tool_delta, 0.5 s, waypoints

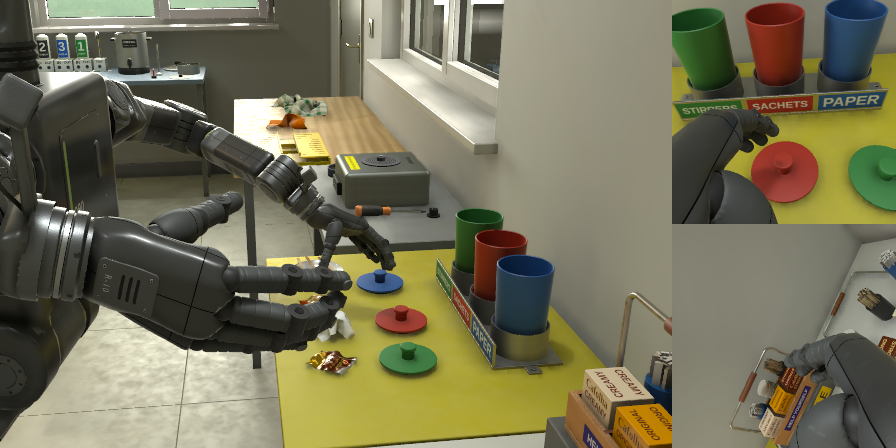R -43 201 511, 65 8 75, 69 34 -64, 96, tips 15 -12 123, 21 106 124, 4 106 125, -13 107 122, -28 104 102. L 38 544 1246, 21 84 -49, -92 0 -39, 96, tips 15 20 119, 21 -113 120, 4 -114 122, -13 -114 118, -27 -106 101. Base. Camera 662, 0 34 94, 100 0 0

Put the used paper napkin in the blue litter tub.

R500500500500500500500 L480553526499500500500t500500500i500499500m500500500r500500500l499497498 B500500500
